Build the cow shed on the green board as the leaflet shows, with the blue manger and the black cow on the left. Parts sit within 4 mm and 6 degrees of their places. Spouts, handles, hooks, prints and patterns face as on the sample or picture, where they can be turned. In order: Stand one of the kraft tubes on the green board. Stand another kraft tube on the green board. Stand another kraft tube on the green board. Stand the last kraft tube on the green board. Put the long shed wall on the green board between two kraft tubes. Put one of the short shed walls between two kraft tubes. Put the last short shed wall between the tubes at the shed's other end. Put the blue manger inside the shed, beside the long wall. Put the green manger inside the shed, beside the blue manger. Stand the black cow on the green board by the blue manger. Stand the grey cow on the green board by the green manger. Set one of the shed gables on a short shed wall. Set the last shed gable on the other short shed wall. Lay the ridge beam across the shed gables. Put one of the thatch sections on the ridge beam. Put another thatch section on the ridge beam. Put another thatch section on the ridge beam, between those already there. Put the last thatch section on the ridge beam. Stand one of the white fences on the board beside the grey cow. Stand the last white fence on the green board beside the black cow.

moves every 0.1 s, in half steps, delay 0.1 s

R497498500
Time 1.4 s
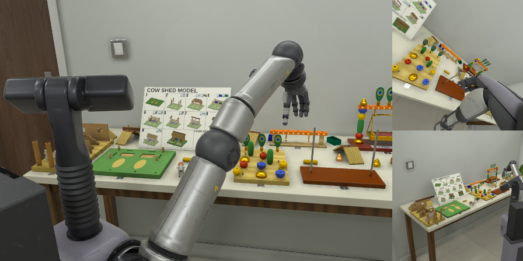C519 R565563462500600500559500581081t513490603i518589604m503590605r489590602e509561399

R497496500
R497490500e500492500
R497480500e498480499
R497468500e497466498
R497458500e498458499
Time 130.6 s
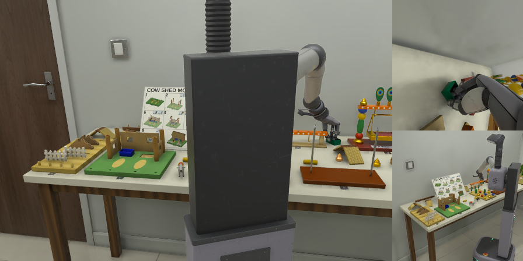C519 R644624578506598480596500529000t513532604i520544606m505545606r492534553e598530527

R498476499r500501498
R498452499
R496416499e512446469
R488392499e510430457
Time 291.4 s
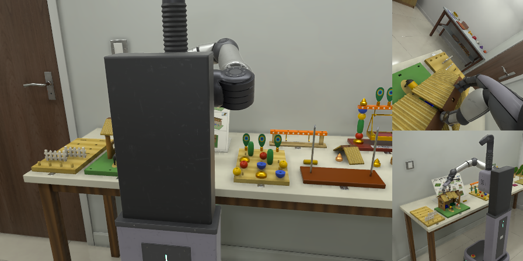C519 R431583552499600497402499520052t513506605i520570605m505570605r491535549e526524536

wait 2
Rt500505500i500497500m500498500
Rt500502500i500499500m500499500
Rt500499500i500501500m500501500
Rt500498500i500502500m500502500
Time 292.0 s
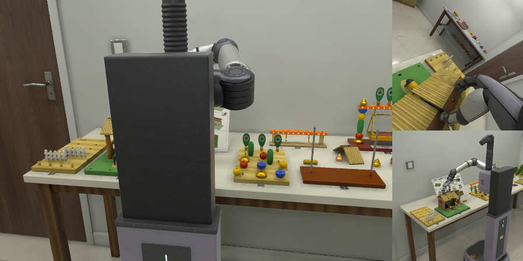C519 R431583552499600497402499520052t513505605i520571605m505571605r491535549e526524536

Rt500497500i500504500m500504500
Ri500503500m500503500
hold
Rt500498500
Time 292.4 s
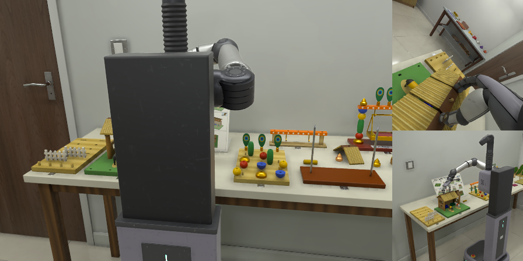C519 R431583552499600497402499520058t513503605i520574605m506574605r491535549e526524536

Rt500498500m500501500
hold
hold
hold
R501484498
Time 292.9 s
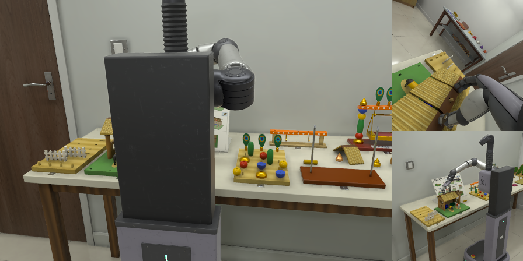C519 R431583552499600497402499520060t513501605i520574605m506574605r491535549e526524536

R501466498
R504450498500506500500t500501500i500501500m500502500r500500501
R511450496500516500500t500504500i500496500m500496501r500499507
R521464493500530500500t500511500i500488500m500488501e516448480
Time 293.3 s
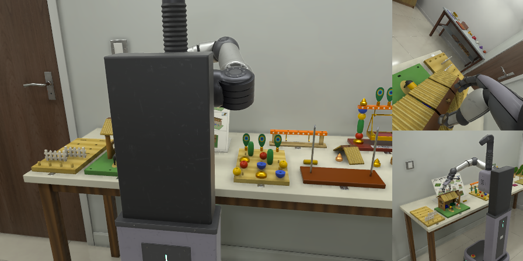C519 R431578552499600497402499521061t513502605i520575605m506575605r491535549e527519535

R529480492500540500500t500512500m500488500e515440474
R532492492500546500500t500511500i499488500m500488500e512436469
R535498491501548498500t500510500i499494500m500494500e505432464
R535504491501548498500t500499500i500498500m500499500
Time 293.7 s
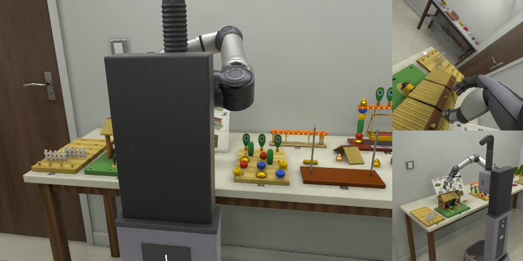C519 R436574551498600498409499542035t513514605i520561606m506561606r491534556e529509530

R535504491501548498500t500505499i500496499m500496499r500500498
R535506491498550499500t500501500i500499500m500499500r501500500
R535506491498550499500t500505499i500497499m500497499r500500499
R533508493500550500500t500502500i500501500m499500500r500500501e489464471
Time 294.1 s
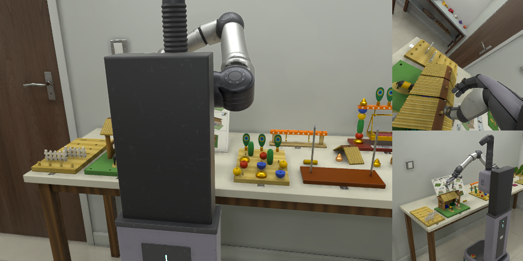C519 R442575549499600498425500566028t513518604i520558605m506559605r492534555e528500523

R533510493501550498500t500503500i500499500m500498500
R533510493500548500500t500501500i500501500m500501500
R535508491500548500500i500501500
R535508491500550500500m500501500
